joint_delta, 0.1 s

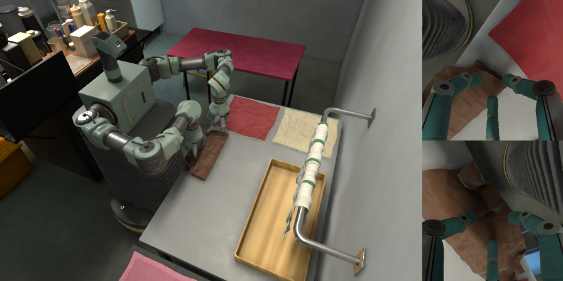R joints 100 18 -95 116 -114 102 122, 393 -24 823, 0 0 -100, -55 84 0, 53, tips 0 -35 147, 30 17 147, -30 17 147. L joints 91 36 -80 112 -128 124 104, 448 147 849, 0 0 -100, 34 94 0, 35, tips 0 26 147, 22 -13 147, -22 -13 147. Torso joints 198. Base. Camera 839 -732 1769, -31 61 -73, 91 41 -4

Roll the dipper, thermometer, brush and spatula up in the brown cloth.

R501500501500501501499506t500496500i503501500m497502500 L500500499500501498493508t500504500i503498500m497498500
